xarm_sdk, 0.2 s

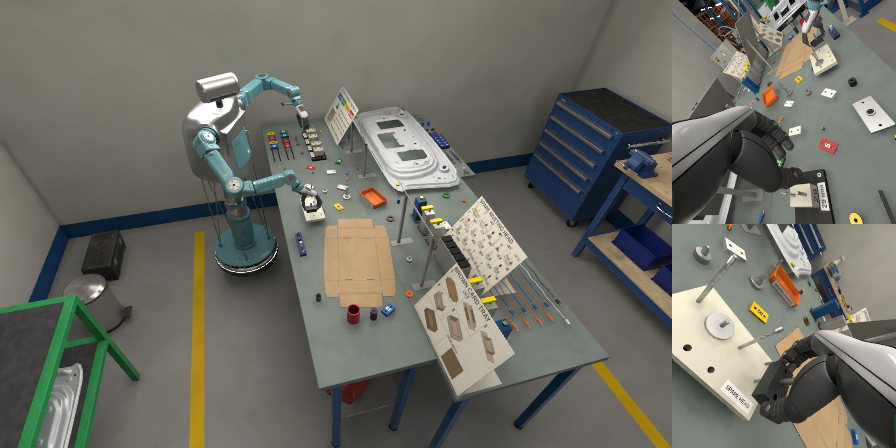R 614 -275 106, 9 -25 -96, 91 41 -2, 52, tips 16 13 125, 24 81 125, 6 81 125. L 412 335 247, 0 0 -100, -78 62 0, 26, tips 15 -26 124, 24 -68 125, 6 -67 125. Base. Camera 1052 -1784 1466, -14 71 -69, 98 20 0
right.set_servo_cartesian([613.6, -274.8, 106.0, -178.7, 15.4, 114.5])
right.set_gripper_position(464)
right.move_thumb(15.6, 13.4, 124.5)
right.move_index(24.4, 80.8, 125.3)
right.move_middle(6.5, 80.8, 124.6)
left.set_servo_cartesian([412.4, 334.8, 247.0, 179.9, 0.0, -128.5])
left.set_gripper_position(230)
left.move_thumb(15.2, -26.3, 124.5)
left.move_index(23.7, -67.6, 125.2)
left.move_middle(5.9, -66.9, 125.4)
base.move(0.0, 0.0, 0.0)

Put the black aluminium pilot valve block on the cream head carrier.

right.set_servo_cartesian([635.7, -266.4, 88.7, -179.3, 15.6, 115.0])
right.set_gripper_position(330)
right.move_thumb(17.2, 36.5, 120.4)
right.move_index(23.5, 69.8, 124.3)
right.move_middle(6.0, 69.9, 122.0)
left.set_servo_cartesian([412.3, 334.9, 246.9, 180.0, 0.0, -128.5])
left.set_gripper_position(233)
left.move_thumb(15.3, -25.9, 124.6)
left.move_index(23.8, -67.1, 125.3)
left.move_middle(5.9, -67.1, 125.4)
base.move(-0.1, -0.1, 0.0)
